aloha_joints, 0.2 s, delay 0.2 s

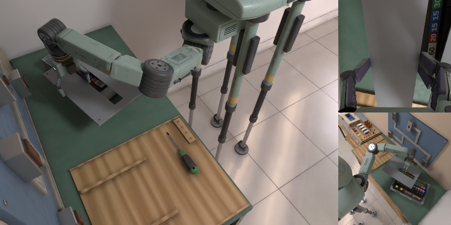R joints -35 112 80 94 68 98 14, 716 -133 134, 1 1 -100, -97 -24 -1, 96. Torso joints 561. Base. Camera 792 679 923, -32 -51 -80, -84 54 -1
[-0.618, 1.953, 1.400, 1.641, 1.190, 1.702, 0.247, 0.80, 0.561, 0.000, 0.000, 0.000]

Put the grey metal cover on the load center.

[-0.409, 1.980, 1.446, 1.569, 1.164, 1.688, 0.069, 0.70, 0.561, 0.000, 0.000, 0.000]
